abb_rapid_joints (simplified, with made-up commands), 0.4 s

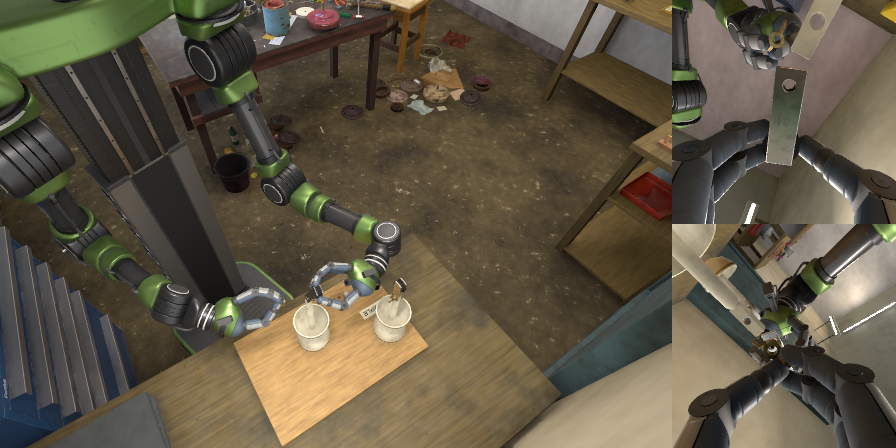R joints -7 -26 124 37 -32 -98, 457 -32 1064, 51 86 8, -73 38 57, 0, tips 0 -4 144, 12 6 147, -12 3 145. L joints 6 15 82 86 -81 -148, 534 38 1107, -36 -91 23, 84 -42 -35, 20, tips 0 18 144, 12 -18 146, -12 -19 146. Torso joints 690. Base. Camera 826 -237 1890, -40 45 -80, 76 65 -1
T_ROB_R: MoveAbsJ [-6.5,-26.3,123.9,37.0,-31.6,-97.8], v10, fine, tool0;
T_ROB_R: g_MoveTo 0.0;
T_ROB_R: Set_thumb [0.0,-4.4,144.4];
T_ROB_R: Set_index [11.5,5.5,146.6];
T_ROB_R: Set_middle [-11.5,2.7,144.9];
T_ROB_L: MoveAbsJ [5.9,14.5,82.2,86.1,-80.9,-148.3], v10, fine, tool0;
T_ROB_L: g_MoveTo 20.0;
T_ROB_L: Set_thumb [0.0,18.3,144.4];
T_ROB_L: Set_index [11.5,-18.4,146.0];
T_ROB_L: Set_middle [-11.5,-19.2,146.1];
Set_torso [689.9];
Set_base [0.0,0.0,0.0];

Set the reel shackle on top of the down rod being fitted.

T_ROB_R: MoveAbsJ [-10.5,-26.6,127.3,29.2,-30.4,-100.0], v80, fine, tool0;
T_ROB_R: g_MoveTo 0.2;
T_ROB_R: Set_thumb [0.0,5.4,139.5];
T_ROB_R: Set_index [11.5,-5.5,141.6];
T_ROB_R: Set_middle [-11.5,-2.3,142.7];
T_ROB_L: g_MoveTo 5.1;
T_ROB_L: Set_thumb [0.0,8.7,140.8];
T_ROB_L: Set_index [11.5,-10.1,143.4];
T_ROB_L: Set_middle [-11.5,-9.8,142.9];
Set_base [-0.1,0.0,0.0];
